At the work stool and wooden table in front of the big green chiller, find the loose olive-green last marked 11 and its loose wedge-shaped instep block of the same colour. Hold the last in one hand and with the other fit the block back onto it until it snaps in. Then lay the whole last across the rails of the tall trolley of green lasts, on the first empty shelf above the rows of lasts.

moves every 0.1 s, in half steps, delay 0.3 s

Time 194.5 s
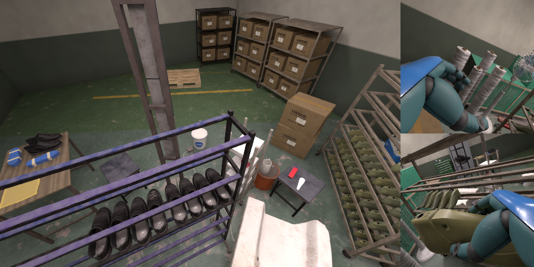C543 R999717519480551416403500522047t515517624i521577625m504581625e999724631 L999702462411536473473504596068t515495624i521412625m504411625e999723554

B516529418
B516529418
B515527422
B515526425
B514525429
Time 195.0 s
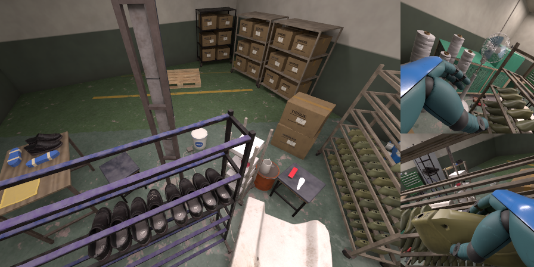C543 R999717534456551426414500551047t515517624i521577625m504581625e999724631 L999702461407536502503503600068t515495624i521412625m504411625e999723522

Rt507539487i498475494 B513524433
B512522439
B510520444
B509517451
B507514460
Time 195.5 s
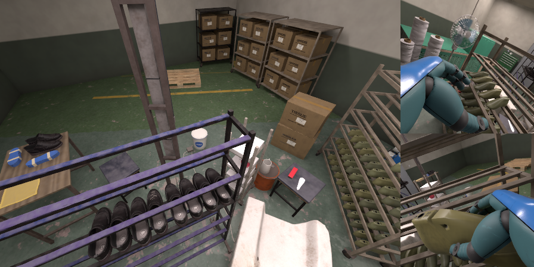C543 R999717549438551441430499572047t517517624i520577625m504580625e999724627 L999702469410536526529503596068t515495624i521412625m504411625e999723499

B506512468
B504508477
B503505485
Rt503539487i501475494 B501502494
hold
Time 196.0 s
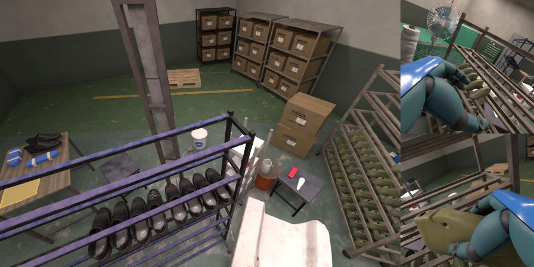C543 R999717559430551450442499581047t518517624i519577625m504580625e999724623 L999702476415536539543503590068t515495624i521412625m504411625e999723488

hold
hold
hold
hold
R498494504500506500500e489502495
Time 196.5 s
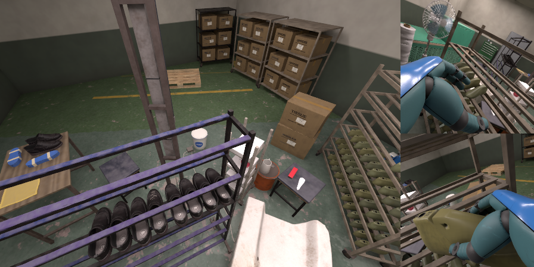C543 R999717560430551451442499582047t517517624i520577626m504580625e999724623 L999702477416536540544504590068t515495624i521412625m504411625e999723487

R489494507500514502500e475504487
R481494510501524504500e461506477
R472492513501532504500t503539487e447506469
R468492514501536504500e440504464
R466492512501536504500e436502462
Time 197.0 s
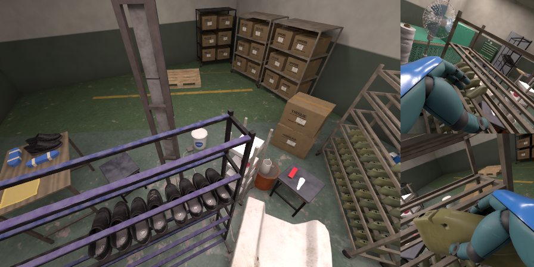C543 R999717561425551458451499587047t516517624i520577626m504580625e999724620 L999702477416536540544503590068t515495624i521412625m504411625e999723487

R466492512501536504500e436500462
R466490514501536504500e443496453
R466492514502536502500e456494446
R464492516502538502500e459492442
R458492515501538504500
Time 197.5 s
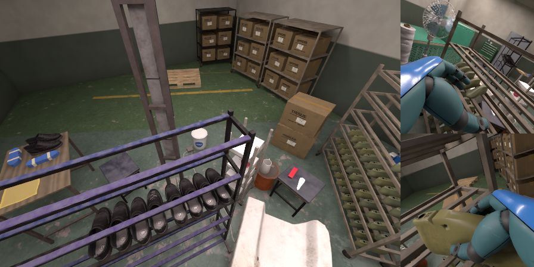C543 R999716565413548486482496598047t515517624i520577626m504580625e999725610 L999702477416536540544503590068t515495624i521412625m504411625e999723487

R452492516503536504500
R437492520501536504500
R424492525501532504500
R412494529502522502500
R403494532500512502500
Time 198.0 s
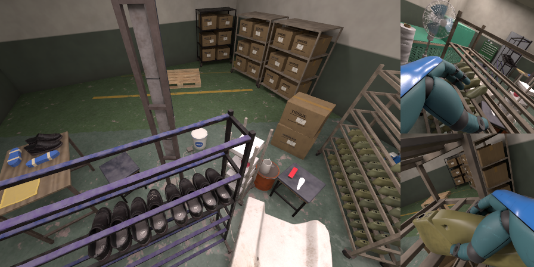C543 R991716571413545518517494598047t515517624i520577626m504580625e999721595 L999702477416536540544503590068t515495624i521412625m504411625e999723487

R401494532e426464497
R401494532
R403494532500500500500
R407496531
R420498524
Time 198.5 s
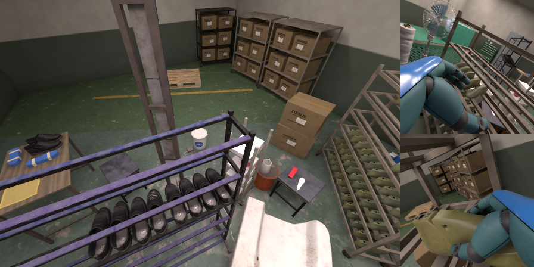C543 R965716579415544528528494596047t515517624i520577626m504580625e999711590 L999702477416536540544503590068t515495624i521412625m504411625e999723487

R437498520
R454498516
R464498514
R470500512
R475500509
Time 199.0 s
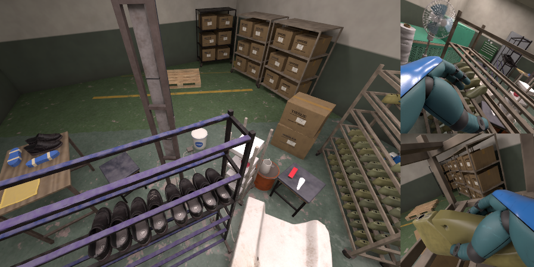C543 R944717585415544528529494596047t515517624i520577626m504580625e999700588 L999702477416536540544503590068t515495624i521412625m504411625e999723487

R485496504
hold
R506492501
hold
hold
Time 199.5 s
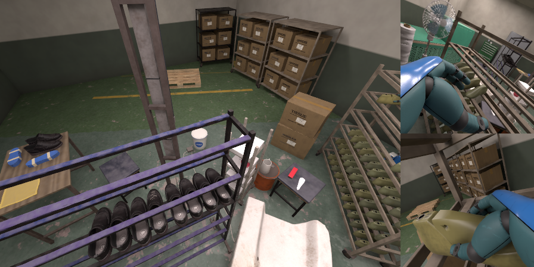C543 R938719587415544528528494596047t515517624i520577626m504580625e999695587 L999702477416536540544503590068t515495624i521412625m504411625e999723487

hold
R504492500
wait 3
R506494501
R506498501
R506504501
R506506501
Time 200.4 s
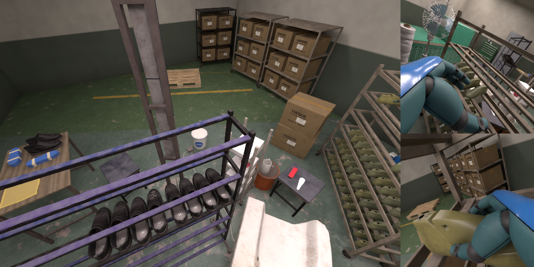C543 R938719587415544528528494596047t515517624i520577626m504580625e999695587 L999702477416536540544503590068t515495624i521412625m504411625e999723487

R504504500
R504504500
R504492500
hold
hold
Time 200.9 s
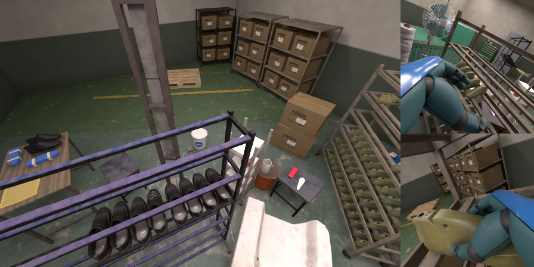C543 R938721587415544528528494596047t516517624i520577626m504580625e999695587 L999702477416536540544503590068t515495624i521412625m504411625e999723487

R504494500
hold
hold
R504496500t502531492i500480496m500488498
Rt501513498i500492499m500495499
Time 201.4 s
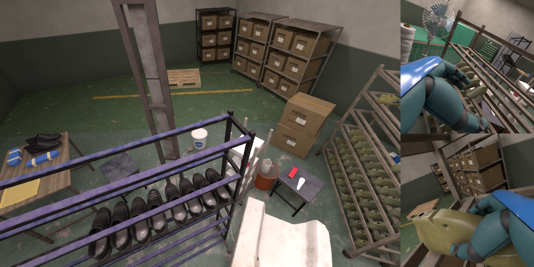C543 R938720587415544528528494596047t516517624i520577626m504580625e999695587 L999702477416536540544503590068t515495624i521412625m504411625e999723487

Rt500499500i500501500m500501500
Rt500497500i500503500m500503500
Rt500496500i500505500m500505500
Rt500484499i500515499m500515499
Rt500486500i501513500m500512500
Rt500491500i501507500m500504500
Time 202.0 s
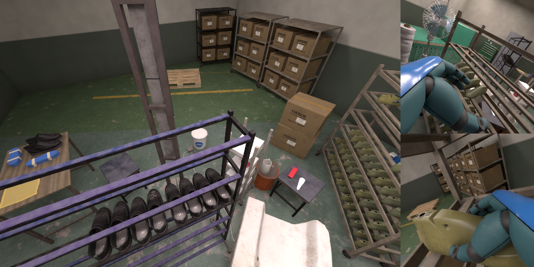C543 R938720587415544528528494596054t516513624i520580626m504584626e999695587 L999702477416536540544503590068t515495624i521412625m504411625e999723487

Rt500498500
Rt500501500
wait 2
R504496500
R514492498
R529488494
R542484489
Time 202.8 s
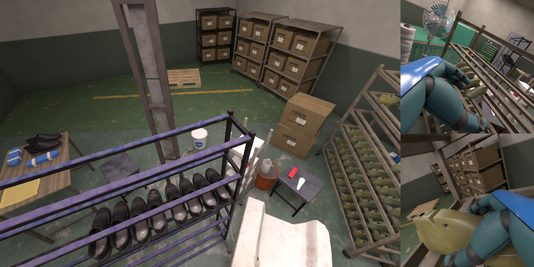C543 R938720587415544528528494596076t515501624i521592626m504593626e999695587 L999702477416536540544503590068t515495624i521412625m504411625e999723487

R552482486
R573486483
R592490477
R602494472
R606494471
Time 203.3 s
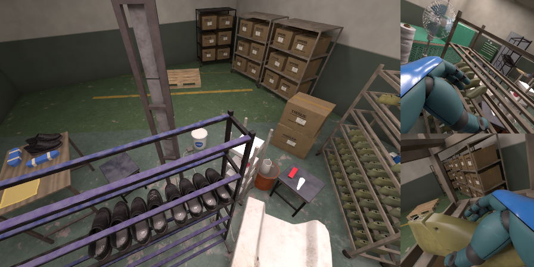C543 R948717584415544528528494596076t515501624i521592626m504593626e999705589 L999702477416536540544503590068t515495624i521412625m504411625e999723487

R608494471
R609494469e564534504
R604494471e553526509
R598494474e547520512
R579496480e531512512
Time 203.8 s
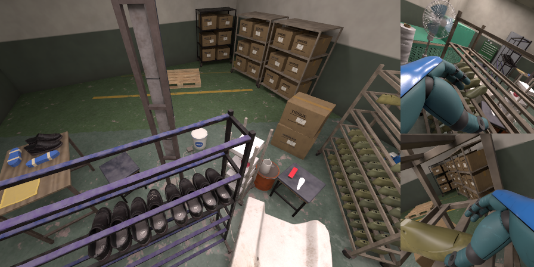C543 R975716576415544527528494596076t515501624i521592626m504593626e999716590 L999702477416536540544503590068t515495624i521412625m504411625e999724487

R554498487e517508508
R529498494
hold
hold
hold
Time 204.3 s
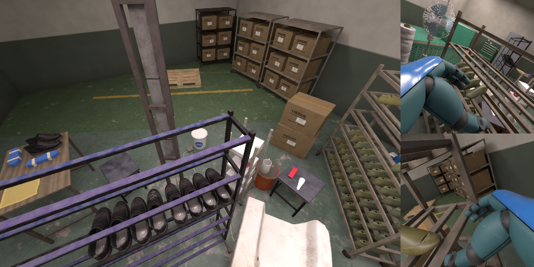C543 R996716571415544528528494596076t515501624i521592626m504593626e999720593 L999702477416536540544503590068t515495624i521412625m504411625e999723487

hold
hold
R502500502
R500500502
R500500502
hold
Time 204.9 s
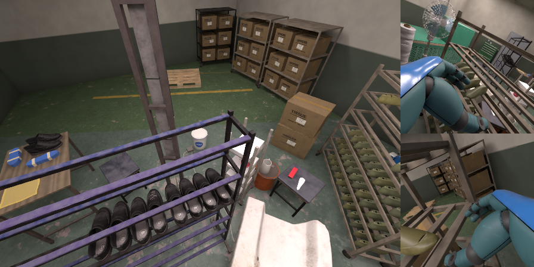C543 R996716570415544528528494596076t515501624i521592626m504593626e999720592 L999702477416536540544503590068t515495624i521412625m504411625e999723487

hold
hold
hold
hold
hold
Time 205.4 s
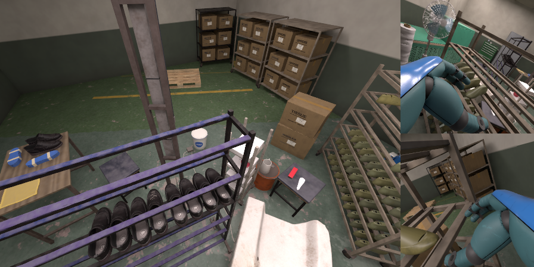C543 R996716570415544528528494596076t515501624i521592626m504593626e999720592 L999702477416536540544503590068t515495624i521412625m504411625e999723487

hold
hold
hold
hold
hold
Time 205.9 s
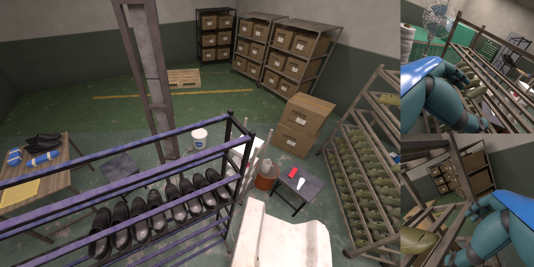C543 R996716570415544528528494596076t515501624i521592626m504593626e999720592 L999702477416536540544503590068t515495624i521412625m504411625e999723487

done
